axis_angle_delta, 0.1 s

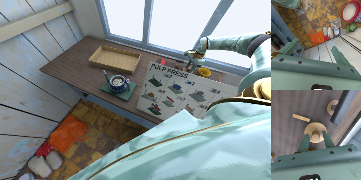R 411 -652 38, -1 1 -100, 93 -37 -1, 43. L 326 553 330, 0 0 -100, 0 100 0, 110. Base. Head -28 58. Camera 152 -33 557, 47 -25 -85, -47 -88 0

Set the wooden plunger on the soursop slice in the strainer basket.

right position: 0.0 0.0 -0.1; rotation: 0.01 0.06 -1.00 0.5; gripper: 1.9
left position: 0.0 0.0 0.0
base: 0.0 0.0 0.0
head: 0.1 0.0
